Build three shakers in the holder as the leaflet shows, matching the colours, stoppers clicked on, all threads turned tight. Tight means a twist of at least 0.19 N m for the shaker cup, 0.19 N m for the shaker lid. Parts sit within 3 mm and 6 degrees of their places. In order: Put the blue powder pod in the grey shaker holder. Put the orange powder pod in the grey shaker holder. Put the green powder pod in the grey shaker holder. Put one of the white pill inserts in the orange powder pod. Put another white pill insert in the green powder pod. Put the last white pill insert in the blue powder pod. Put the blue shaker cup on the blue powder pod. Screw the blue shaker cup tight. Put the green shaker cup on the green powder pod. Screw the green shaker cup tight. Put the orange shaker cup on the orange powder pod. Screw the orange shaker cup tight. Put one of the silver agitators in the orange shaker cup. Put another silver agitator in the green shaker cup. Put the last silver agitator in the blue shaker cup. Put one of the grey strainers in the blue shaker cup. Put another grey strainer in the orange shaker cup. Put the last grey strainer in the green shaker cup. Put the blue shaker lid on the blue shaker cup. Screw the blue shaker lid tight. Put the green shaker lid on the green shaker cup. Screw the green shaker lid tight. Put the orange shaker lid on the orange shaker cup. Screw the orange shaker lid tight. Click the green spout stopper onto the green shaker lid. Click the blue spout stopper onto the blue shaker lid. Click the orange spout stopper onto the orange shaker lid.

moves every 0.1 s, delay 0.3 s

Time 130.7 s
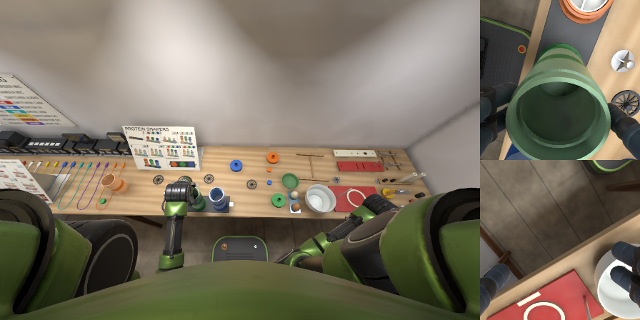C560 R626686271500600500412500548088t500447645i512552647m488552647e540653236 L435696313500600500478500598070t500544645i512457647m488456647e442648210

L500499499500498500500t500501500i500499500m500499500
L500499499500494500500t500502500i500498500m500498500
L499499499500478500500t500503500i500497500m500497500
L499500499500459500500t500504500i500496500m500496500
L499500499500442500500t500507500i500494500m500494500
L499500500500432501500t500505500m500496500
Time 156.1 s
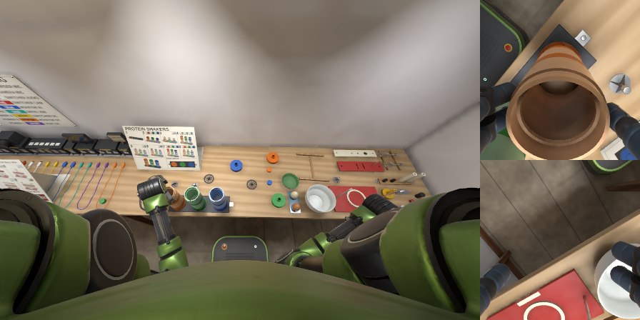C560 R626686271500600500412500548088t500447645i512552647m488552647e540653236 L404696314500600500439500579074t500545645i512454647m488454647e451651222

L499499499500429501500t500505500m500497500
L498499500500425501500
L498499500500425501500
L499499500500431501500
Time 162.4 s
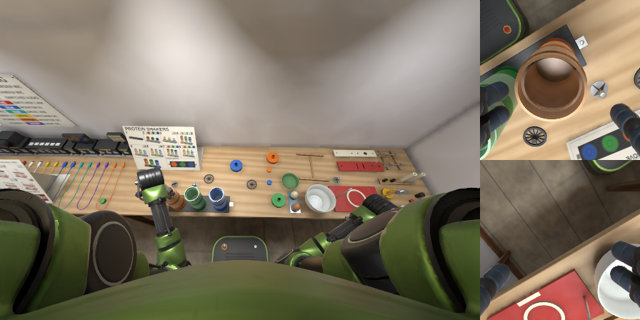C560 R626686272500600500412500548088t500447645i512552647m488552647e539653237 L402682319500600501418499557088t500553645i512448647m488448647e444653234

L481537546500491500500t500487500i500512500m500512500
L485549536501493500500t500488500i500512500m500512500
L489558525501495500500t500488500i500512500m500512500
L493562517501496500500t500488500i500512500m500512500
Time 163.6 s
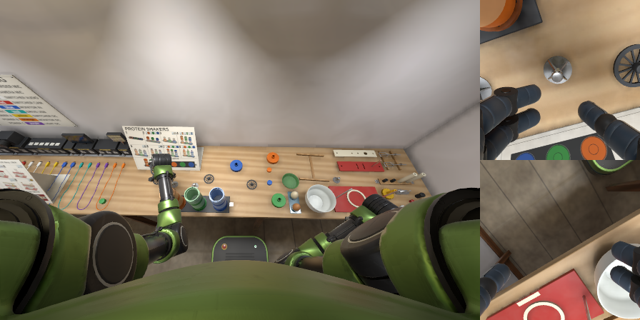C560 R626686271500600500412500548088t500447645i512552647m488552647e540653236 L391712345500600500409500541029t500523645i512476646m488477646e436653257

L500501499
L499510497t500503501
L499521495
L498534494
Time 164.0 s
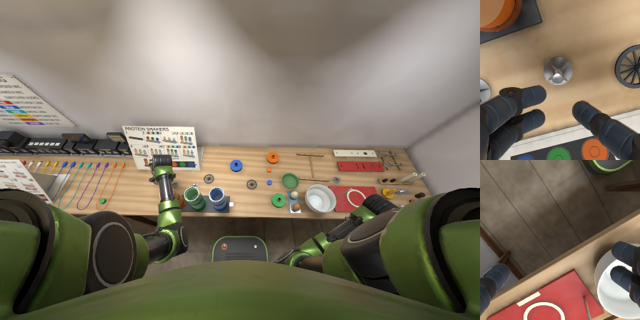C560 R626686271500600500412500548088t500447645i512552647m488552647e540653236 L391713345500600500409500541025t500521646i512479647m488479647e436653257

L499540495
L499538497
L500531498
L500521499
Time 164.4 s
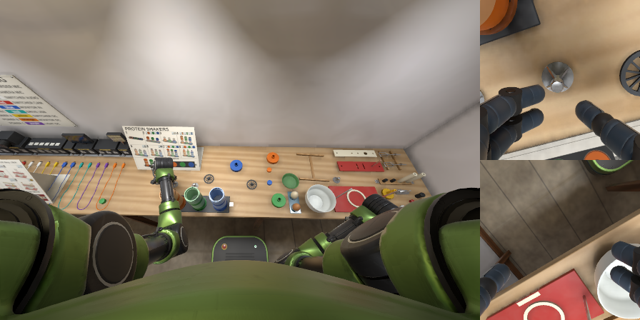C560 R626686271500600500412500548088t500447645i512552647m488552647e540653236 L391721344500600500409500541027t500522646i512479647m488479647e436653257

hold
hold
hold
L500500499
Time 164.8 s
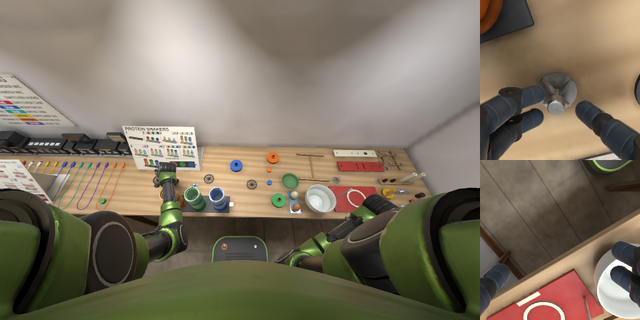C560 R626686271500600500412500548088t500447645i512552647m488552647e540653236 L391730344500600500409500541027t500522646i512479647m488479647e436652258

Lt500496500i500505500m500505500
Lt500495500
Lt500495500i500505500m500506500
Lt500495500i500506500m500506500
Lt500495500i500505500m500506500
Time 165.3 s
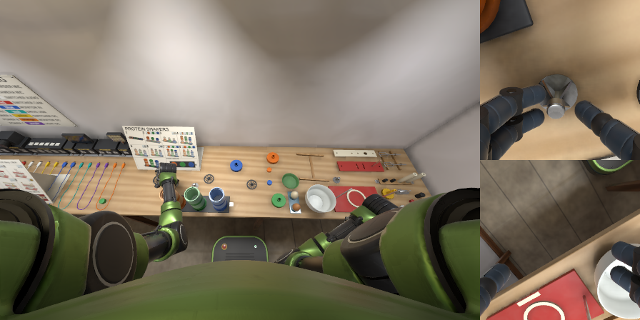C560 R626686271500600500412500548088t500447645i512552647m488552647e540653236 L391730344500600500409500541019t500519646i512482647m488482647e436652258

Lt500495500i500506500m500506500
Lt500495500i500506500m500506500
Lt500499500i500506500m500506500
Lt500497499i500502499m500502499
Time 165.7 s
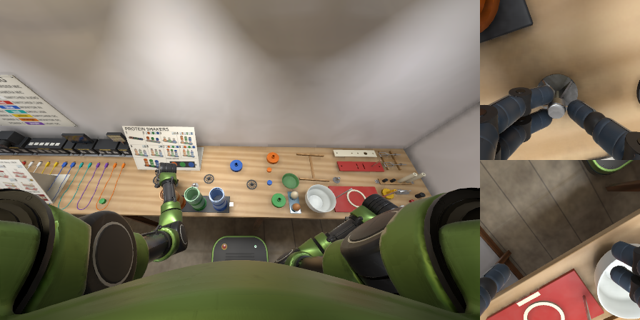C560 R626686271500600500412500548088t500447645i512552647m488552647e540653236 L391730344500600500409500541009t500514646i512487647m488488647e435652258

Lt500495498i500503498m500503498
Lt500494497i500502498m500502498
hold
Lt500496498
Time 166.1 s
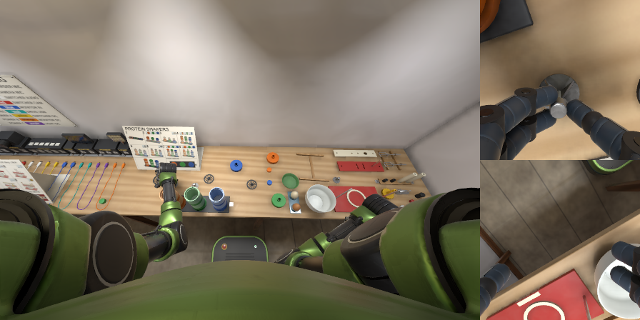C560 R626686271500600500412500548088t500447645i512552647m488552647e540653236 L391730344500600500409500541007t500513646i512489647m488490647e435652258

hold
hold
L500489499
L500479499
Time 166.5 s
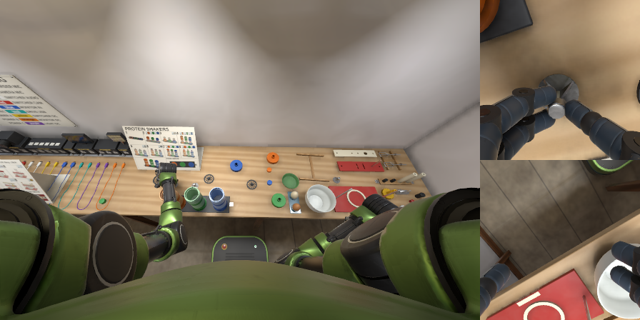C560 R626686271500600500412500548088t500447645i512552647m488552647e540653236 L391730344500600500409500541006t500512645i512488647m488489647e436652258

L500466498
L501457497
L502445496500501500500
L502436495500502500500
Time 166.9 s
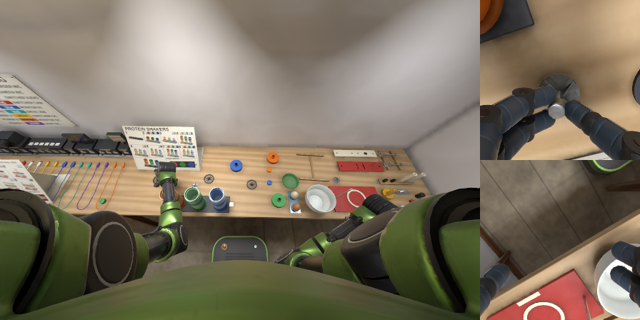C560 R626686271500600500412500548088t500447645i512552647m488552647e540653236 L391725344500600500409500541006t500512645i512488647m488489647e436652257

L503430493500503500500
L505429490499504500500
L506429486499506500500
L509431480499508500500
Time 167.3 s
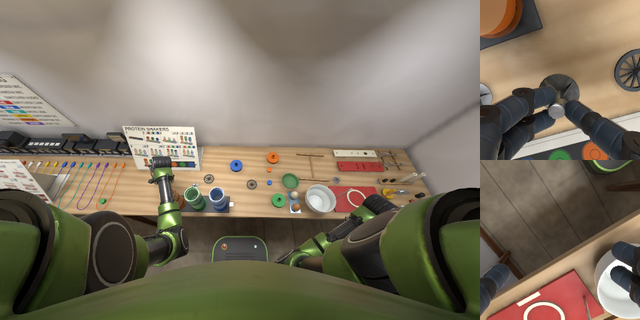C560 R626686271500600500412500548088t500447645i512552647m488552647e540653236 L391704342500600501409499542006t500512645i512488647m488489647e437653254

L512436471499511500500
L517444461499515499500
L521457452499519499500
L523473445498522499500
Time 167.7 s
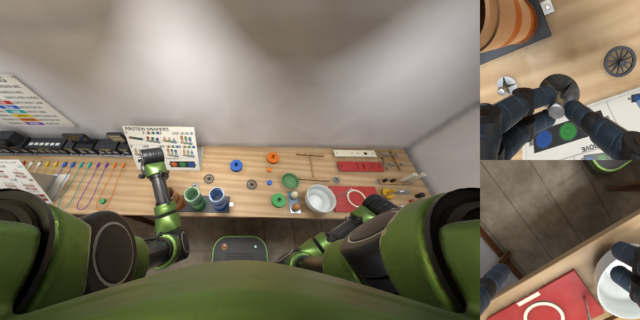C560 R626686271500600500412500548088t500447645i512552647m488552647e540653236 L394686338499600500413499549006t500512645i512488647m488489647e438653251

L523492444498522500500
L522508448498521500500
L516524463499515499500
L509534479
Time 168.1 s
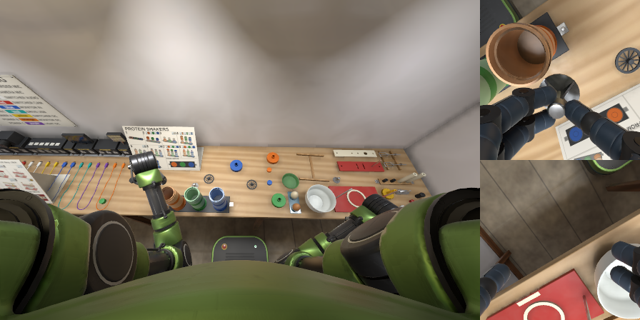C560 R626686271500600500412500548088t500447645i512552647m488552647e540653236 L401675320500600499427501568006t500512645i512488647m488489647e443654238

L503538491
L500537497
L499527499
hold
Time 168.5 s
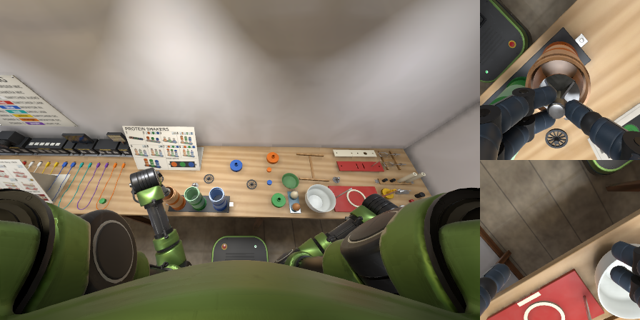C560 R626686272500600500412500548088t500447645i512552647m488552647e539653237 L404684314500600498434502575006t500512645i512488647m488489647e449652226

hold
hold
hold
hold
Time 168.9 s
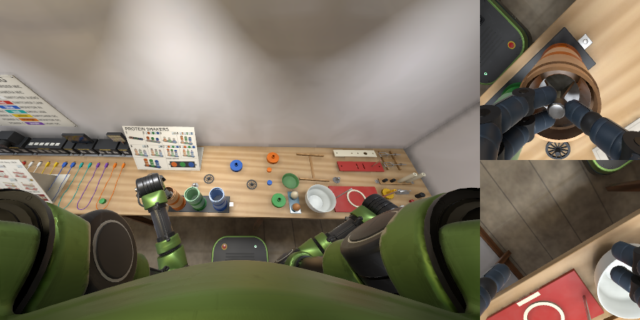C560 R626686271500600500412500548088t500447645i512552647m488552647e540653236 L404691313501600498434502575006t500512645i512488647m488489647e450651224

L500502501500498500500t500497499i500504498m500504498
L500504502500497499500t500498500i500503499m500503499
L500505501500497499500t500499500i500501500m500501500
L500503500t500500499i500499500m500499500
Lt500502499i500497500m500497500
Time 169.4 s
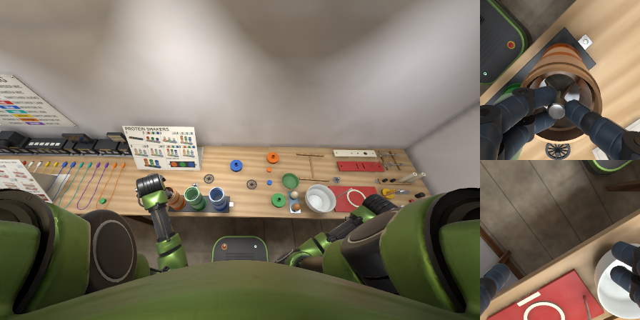C560 R626686271500600500412500548088t500447645i512552647m488552647e540653236 L404691314501600498433502574006t500513645i512489646m488490646e449651224

L500500499500499500500t500503500i500496500m500496500
Lt500503500i500497500
Lt500501500m500497500
Lt500501500
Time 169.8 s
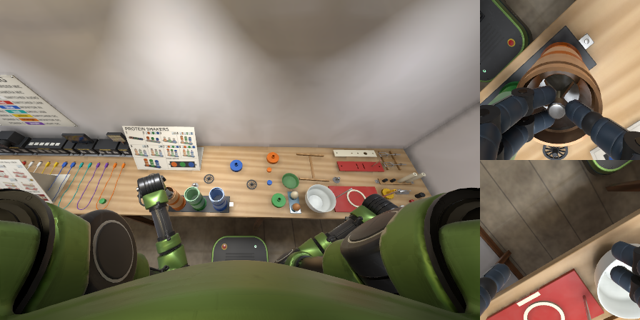C560 R626686271500600500412500548088t500447645i512552647m488552647e540653236 L404692314501600498432502573010t500514645i512487647m488488647e449651224

hold
hold
hold
L500489499
